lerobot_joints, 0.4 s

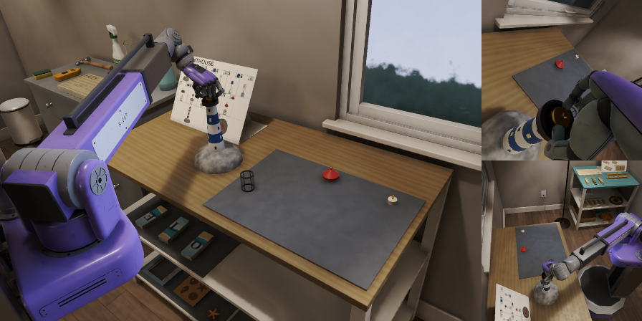R joints -43 96 170 -37 -102 96, 594 354 1047, 0 0 -100, 51 -86 0, 8, tips 17 26 105, 18 68 105, 7 31 71, -8 29 65, -17 31 57. Torso joints 676. Camera 23 -703 1565, 45 71 -54, 81 -58 -9
{"j1.pos": -42.9, "j2.pos": 96.4, "j3.pos": 170.4, "j4.pos": -37.0, "j5.pos": -102.4, "j6.pos": 96.0, "grip.pos": 9, "thumb_x.pos": 16.9, "thumb_y.pos": 26.4, "thumb_z.pos": 104.7, "index_x.pos": 17.6, "index_y.pos": 67.8, "index_z.pos": 104.9, "middle_x.pos": 6.9, "middle_y.pos": 31.2, "middle_z.pos": 71.3, "ring_x.pos": -7.7, "ring_y.pos": 28.6, "ring_z.pos": 65.4, "little_x.pos": -17.0, "little_y.pos": 31.1, "little_z.pos": 57.0, "t1.pos": 675.9}

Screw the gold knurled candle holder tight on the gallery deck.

{"j1.pos": -40.5, "j2.pos": 97.3, "j3.pos": 97.2, "j4.pos": -31.5, "j5.pos": -78.2, "j6.pos": 60.6, "grip.pos": 18, "thumb_x.pos": 16.0, "thumb_y.pos": 21.7, "thumb_z.pos": 104.8, "index_x.pos": 16.5, "index_y.pos": 74.1, "index_z.pos": 105.0, "middle_x.pos": 6.9, "middle_y.pos": 33.2, "middle_z.pos": 80.4, "ring_x.pos": -7.7, "ring_y.pos": 28.6, "ring_z.pos": 70.5, "little_x.pos": -17.0, "little_y.pos": 31.1, "little_z.pos": 61.0, "t1.pos": 675.9}
